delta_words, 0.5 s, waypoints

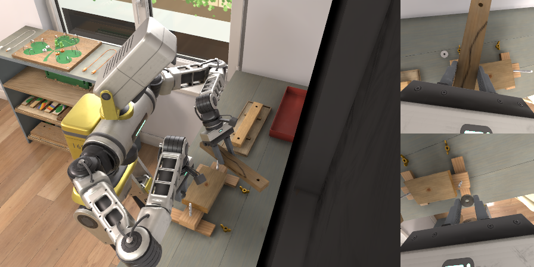R -61 924 691, 4 100 1, -42 3 -91, 29. L 92 960 874, 35 85 -40, -72 -3 -69, 45. Base. Camera 1115, 0 69 72, 100 0 0

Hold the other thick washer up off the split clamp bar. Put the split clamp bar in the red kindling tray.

R right 0 close 29 L right 34 away 26 tipnear 1 ccw 40 tipleft 1 close 10 B500500500
